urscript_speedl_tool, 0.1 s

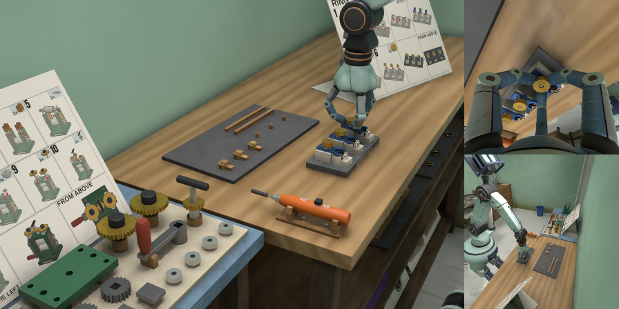R 264 536 1185, -1 100 0, 91 1 -40, 25, tips 0 -21 132, 18 10 133, -17 10 132. Base. Camera 584, -1 46 89, 100 2 0

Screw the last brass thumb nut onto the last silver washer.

speedl(in_tool([0.000, 0.000, 0.000, 0.00, 0.00, 0.00]), a=5)
rq_move(207)
set_thumb([0.000, 0.000, 0.000])
set_index([0.000, 0.000, 0.000])
set_middle([0.000, 0.000, 0.000])
set_base([0.000, 0.000, 0.00])
